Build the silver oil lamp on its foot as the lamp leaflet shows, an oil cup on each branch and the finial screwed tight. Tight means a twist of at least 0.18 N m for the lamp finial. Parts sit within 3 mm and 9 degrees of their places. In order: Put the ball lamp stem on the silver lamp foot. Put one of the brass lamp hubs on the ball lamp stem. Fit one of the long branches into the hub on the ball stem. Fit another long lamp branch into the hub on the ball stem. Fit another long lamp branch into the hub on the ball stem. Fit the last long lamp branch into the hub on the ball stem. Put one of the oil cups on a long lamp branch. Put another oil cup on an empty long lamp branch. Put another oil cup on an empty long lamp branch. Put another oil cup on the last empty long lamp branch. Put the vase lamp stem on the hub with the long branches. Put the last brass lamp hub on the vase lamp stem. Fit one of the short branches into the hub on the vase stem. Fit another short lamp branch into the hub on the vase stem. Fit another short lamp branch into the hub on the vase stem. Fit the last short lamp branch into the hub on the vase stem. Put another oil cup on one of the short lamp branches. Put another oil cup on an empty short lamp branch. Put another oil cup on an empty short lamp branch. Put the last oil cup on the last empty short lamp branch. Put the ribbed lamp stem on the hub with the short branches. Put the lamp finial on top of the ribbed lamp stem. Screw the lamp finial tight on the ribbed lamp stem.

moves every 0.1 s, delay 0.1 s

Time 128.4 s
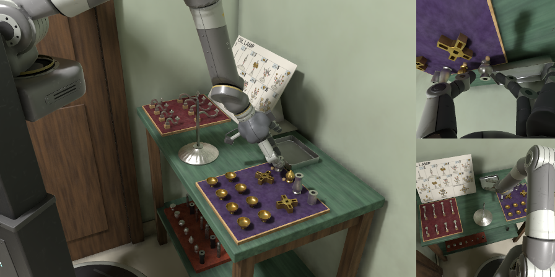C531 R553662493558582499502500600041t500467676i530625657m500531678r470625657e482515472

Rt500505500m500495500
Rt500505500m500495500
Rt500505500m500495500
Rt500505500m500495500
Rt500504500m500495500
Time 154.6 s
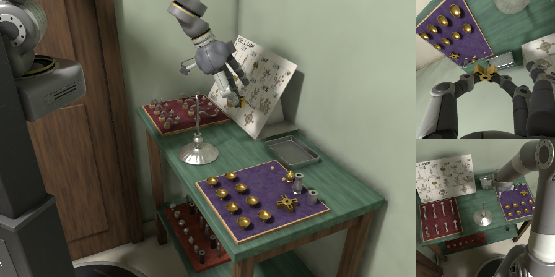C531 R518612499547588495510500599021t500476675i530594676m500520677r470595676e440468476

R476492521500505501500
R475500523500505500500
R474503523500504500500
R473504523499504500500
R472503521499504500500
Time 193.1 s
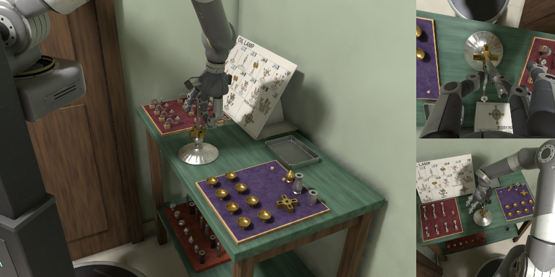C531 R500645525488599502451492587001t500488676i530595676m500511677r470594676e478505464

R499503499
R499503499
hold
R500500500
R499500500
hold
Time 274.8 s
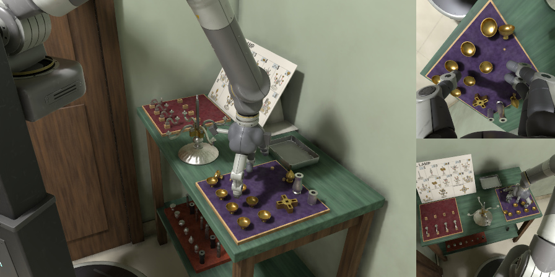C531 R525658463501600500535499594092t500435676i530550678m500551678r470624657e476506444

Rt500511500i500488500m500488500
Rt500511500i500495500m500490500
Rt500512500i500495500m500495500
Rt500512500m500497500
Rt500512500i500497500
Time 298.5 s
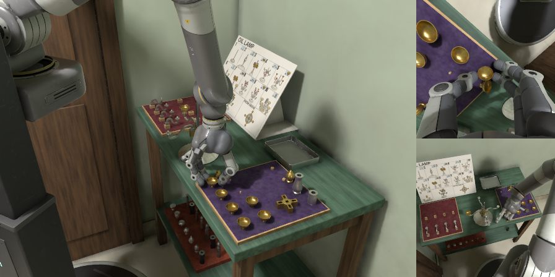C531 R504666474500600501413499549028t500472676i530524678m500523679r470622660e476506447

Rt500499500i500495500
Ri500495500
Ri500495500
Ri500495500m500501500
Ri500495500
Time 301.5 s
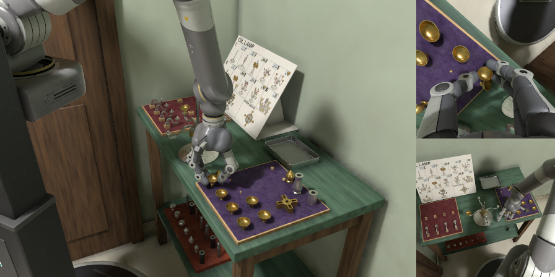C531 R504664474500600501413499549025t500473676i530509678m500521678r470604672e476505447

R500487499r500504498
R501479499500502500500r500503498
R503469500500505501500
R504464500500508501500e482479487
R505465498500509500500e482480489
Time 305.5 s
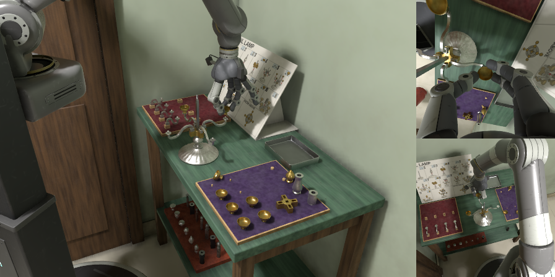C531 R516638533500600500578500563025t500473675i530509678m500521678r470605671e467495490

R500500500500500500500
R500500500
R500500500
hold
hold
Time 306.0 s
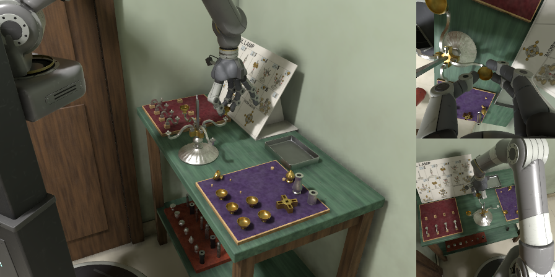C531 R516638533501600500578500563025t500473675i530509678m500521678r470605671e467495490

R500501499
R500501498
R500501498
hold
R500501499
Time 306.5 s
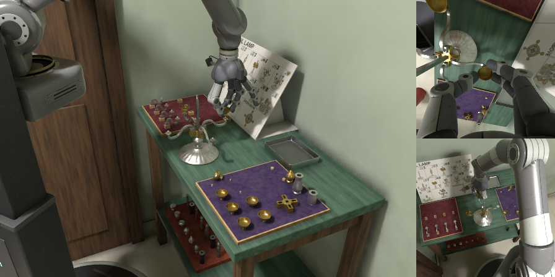C531 R516638532501600500578500563025t500473675i530509678m500521678r470605671e467495490

hold
hold
hold
R500500500
R500501500
hold
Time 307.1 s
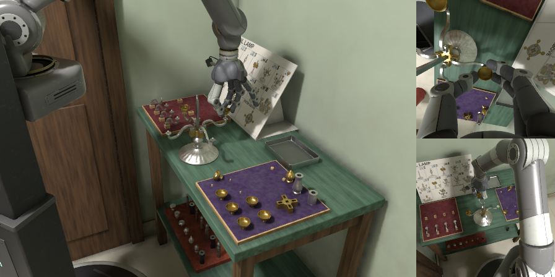C531 R516639532501600500578500563025t500473675i530509678m500521678r470605671e467495490

R500501500
R499501500
R499501499
R500501499
R500501500
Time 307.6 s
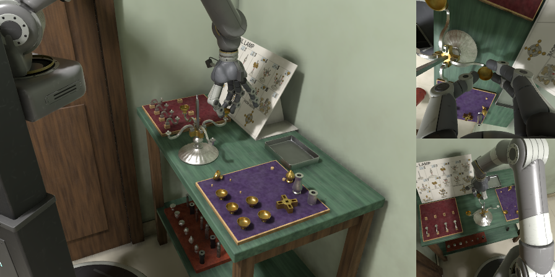C531 R516639532501600500578500563025t500473675i530509678m500521678r470605671e467496490

R500501501
R500501501
R500501500
R500502500
R499502500
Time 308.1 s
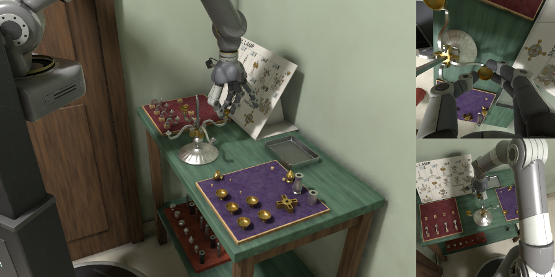C531 R516640532501600500578500563025t500473675i530509678m500521678r470605671e468496490

R499502500
hold
R500501500
R500501500
R500501500
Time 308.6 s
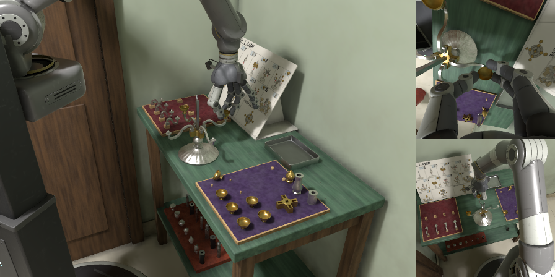C531 R516641532501600500578500563025t500473675i530509678m500521678r470605671e468497490

hold
R500501499
hold
R500501500
hold
hold
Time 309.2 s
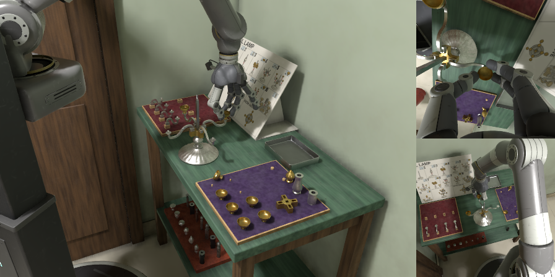C531 R516641532501600500578500563025t500473675i530509678m500521678r470605671e468497490

hold
Rt500501500i500499500m500498500
Rt500501500i500499500m500499500
Rt500498500i500502500m500502500
Rt500497500i500503500m500503500
Rt500496500i500505500m500504500
Rt500492500i500512500m500508500r500505497
Rt500492500i500520500m500508500r500512492
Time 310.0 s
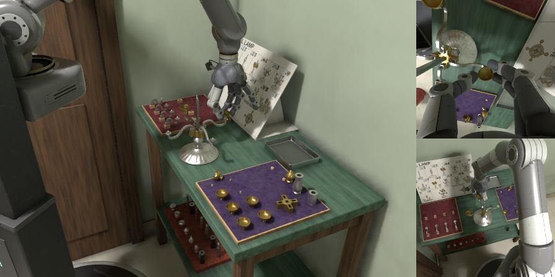C531 R516642532501600500578500563031t500471676i530512678m500525678r470605671e468497490

Rt500496500r500513491
Rt500499500r500511492
Rt500501500r500508494
Rr500506495
hold
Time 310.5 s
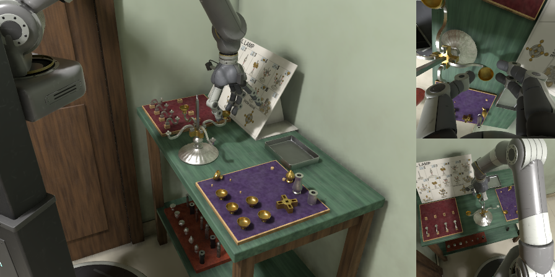C531 R516642532501600500578500563045t500464676i530532678m500532678r470621660e468497490

hold
R500491500
R501481498500501500500
R504474492500506500500
R508472486500510500500
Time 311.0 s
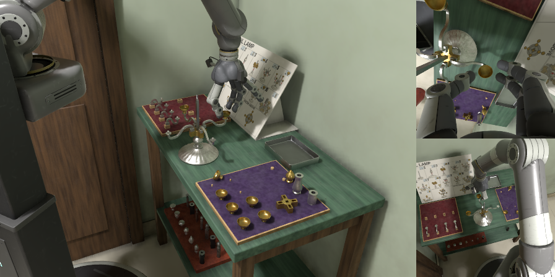C531 R516637532501600500578499562044t500465676i530532678m500532678r470624657e467494489

R513474482500514501500e494487485
R514480479500516501500e497491485
R510489476500517500500
R505496475500517500500
R502499475500517500500
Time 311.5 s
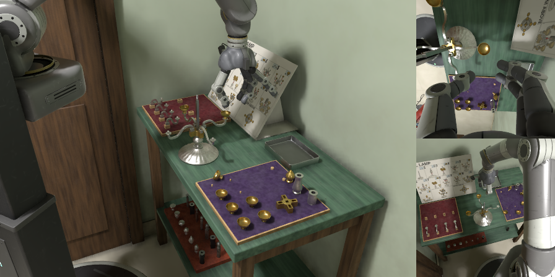C531 R522626521501600500592499539044t500465676i530532678m500532678r470624657e463487483

R503499473500517500500
R504500474500517500500
R504501475500517500500
R503501475500517500500
R502501475500517500500
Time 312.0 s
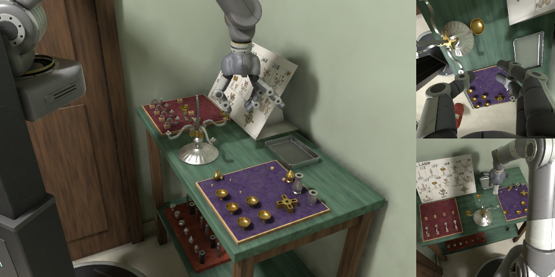C531 R524626508501600500600499507044t500465676i530532678m500532678r470624657e462485478

R500501478501517500500
R498503480503516499500
R495504482504516498500
R494504483504516497500
R494504483504516497500
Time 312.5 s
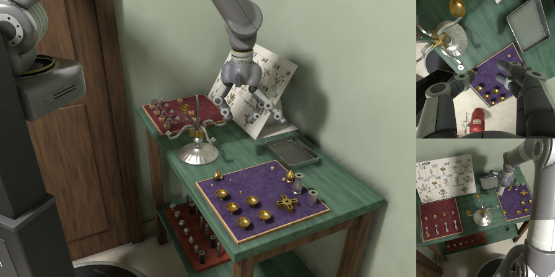C531 R523627496502600504597498475044t500465676i530532678m500532678r470624657e461483473

R493504483505516497500
R492504483505516497500
R492503483505516497500
R493503484505516497500
R493504484505516498500
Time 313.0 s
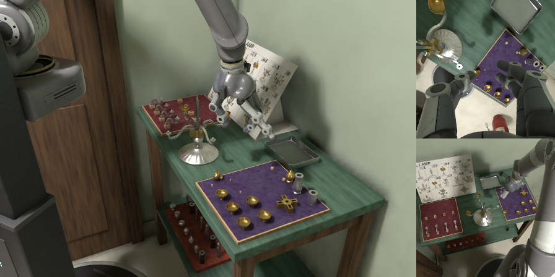C531 R520629487511599510584497446044t500465676i530532678m500532678r470624657e458480466

R494504485505516498500
R493504486505516497500
R491506487505515495500
R489508490505514493500
R487511493505513491500
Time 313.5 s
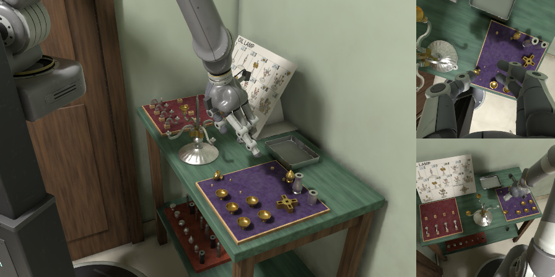C531 R516631479521597515564498423044t500465676i530532678m500532678r470624657e456478457

R485513496505513490500
R485513497505513489500
R485513498505512489500e506519463
R485513498505512489500e509523466
R486513498505512489500e512529465
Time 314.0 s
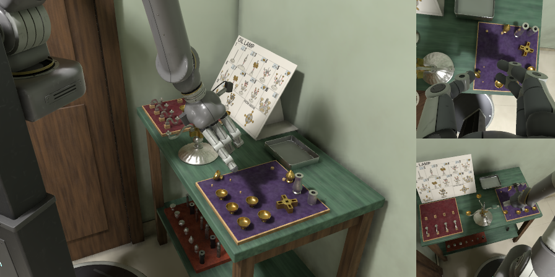C531 R509639476544589515540496408044t500465676i530532678m500533678r470624657e458487435

R486512497505512489500
R486513497505513488500
R486515499503512488500
R487516501501511488500e527552490
R490520505497509488500e534555510
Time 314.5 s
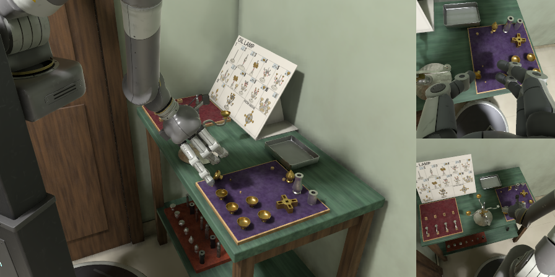C531 R502645474562578510519497402044t500465676i530532678m500533678r470624657e465504422

R492523509493506489500e538560526
R494524512491505489500e537564535
R494524511489506488500e532568540
R495524511490505489500e522566535
R497523512493503492500e512556524
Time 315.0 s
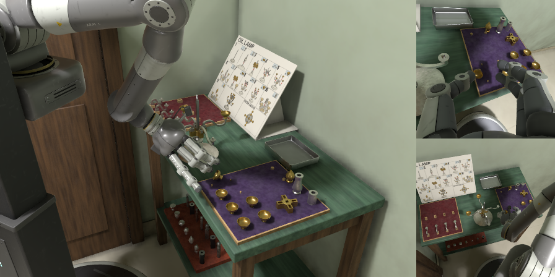C531 R498656478577563493504484401044t500465676i530532678m500533678r470624657e483535434

R500519509496502495500
R503514506498501498500
R503509504
hold
hold
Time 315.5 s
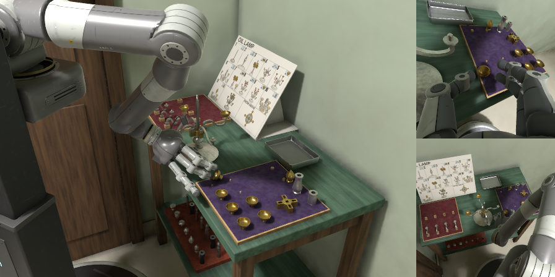C531 R498664482582556486499477403044t500465676i530532678m500533678r470624657e487553442

hold
hold
R501501500
R502502501
R502503501
R503504501
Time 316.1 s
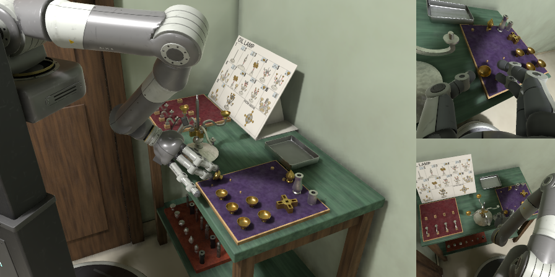C531 R499665483582556486500477403044t500465676i530532678m500533678r470624657e487553442

R503504500
R503504501
R503504501
R503504500
R503503500499500500500
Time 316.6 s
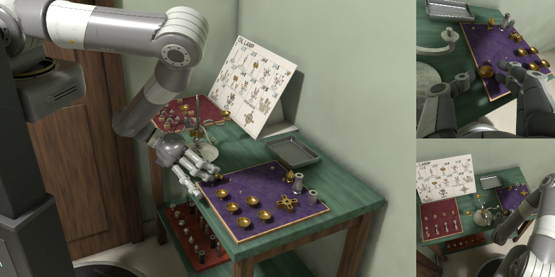C531 R501668483582556486500477403044t500465676i530532678m500533678r470624657e487555444

R503502500
R503502500
R503503499
R503503499
R503502500
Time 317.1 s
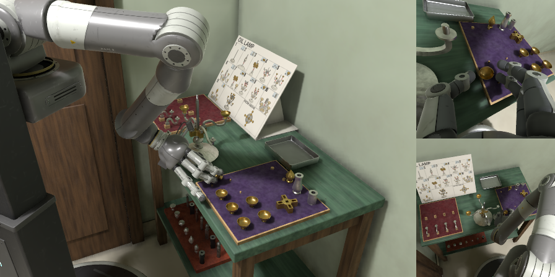C531 R502669483582556486500476403044t500465676i530532678m500533678r470624657e487555444

R502502500
R502502500
R500500500
hold
hold
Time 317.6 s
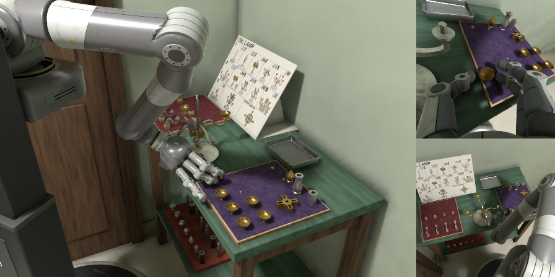C531 R503670483582556486500476403044t500466675i530532678m500533678r470624657e487555445

hold
hold
Rt500499501
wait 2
R501500500
R502499499
hold
R501499499
hold
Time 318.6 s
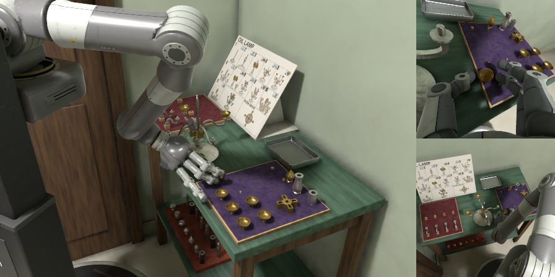C531 R504670482582556486500476403044t500465676i530532678m500533678r470624657e487554445

Rt500500499
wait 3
Rt500504500i500495500m500495500
hold
Rt500504500i500495500m500495500
Rt500504500i500495500m500495500
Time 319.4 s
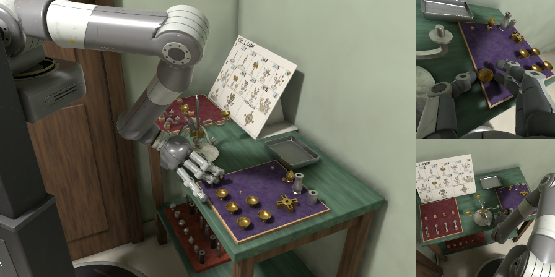C531 R504669482582556486500476403037t500468676i530528678m500529678r470624657e487554445

Rt500504500i500495500m500495500
Rt500504500i500495500m500495500
Rt500504500i500495500m500495500
Rt500499500i500495500m500500499
Ri500495500m500500499
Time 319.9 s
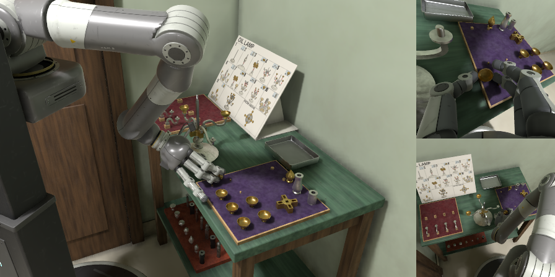C531 R504669482582556486500476403029t500472676i530521678m500524679r470624657e487554445

Ri500495500
Ri500495500
Ri500495500
Ri500495500
Ri500495500
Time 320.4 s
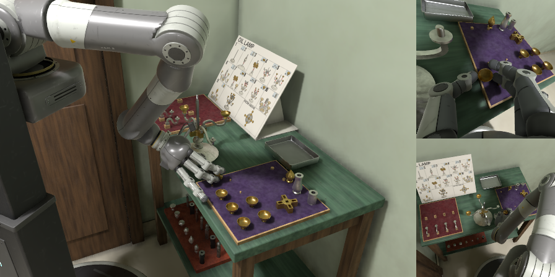C531 R504669482582556486500476403031t500470676i530514678m500524678r470624657e487554445

Ri500495500
Ri500498500
Rt500503499i500499499m500498499r500499501
Rt500506498i500497498m500495499r500494505
Rt500507498r500493506
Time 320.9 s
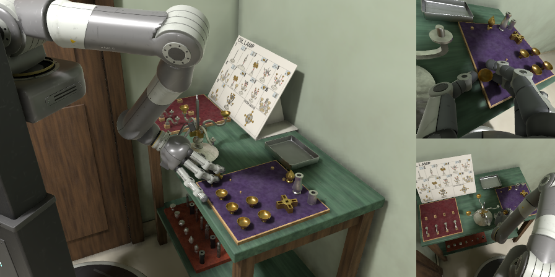C531 R504669482582556486500476403030t500471675i530509677m500524677r470624658e487554445

Rt500504499r500492506
Rr500492506
Rr500492506
Rt500503500m500494499r500492505
Rr500492505
